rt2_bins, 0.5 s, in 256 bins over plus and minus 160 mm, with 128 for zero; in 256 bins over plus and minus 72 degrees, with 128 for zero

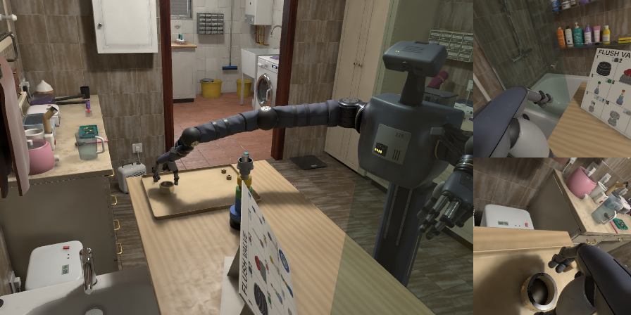R 709 -560 49, 0 0 -100, 53 -85 0, 69, tips 15 4 125, 23 88 125, 6 89 125, -10 40 66, -22 39 60. L 529 341 291, 41 -26 -88, -83 -51 -23, 96, tips 15 13 123, 24 -105 124, 6 -106 125, -10 -40 66, -21 -39 59. Base. Camera 1275 635 727, -55 -73 -40, -81 59 4

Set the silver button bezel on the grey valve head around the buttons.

0 128 129 111 128 128 128 155 128 135 128 128 118 128 128 117 128 128 128 128 128 128 128 128 128 128 128 128 128 0 128 128 128 128 128 128 128 128 128 128 128 128 128 128 128 128 128 128
